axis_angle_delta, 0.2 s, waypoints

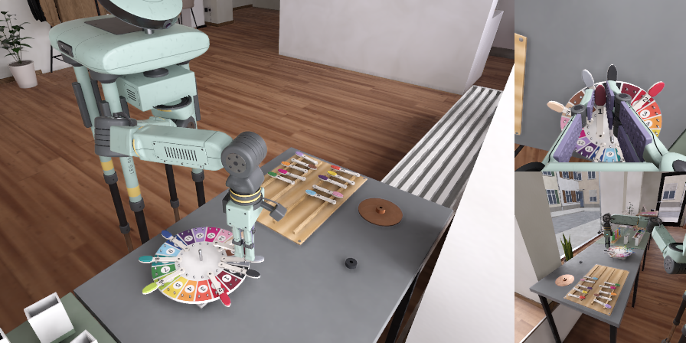R 763 -158 100, -1 0 -100, 43 -90 -1, 17. Base. Camera 1204 -535 690, -61 57 -55, 68 73 -1

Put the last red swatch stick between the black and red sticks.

position: 2.5 -3.1 -0.6; rotation: -0.02 -0.03 -1.00 13.0; gripper: 1.2
base: 0.0 0.0 0.0
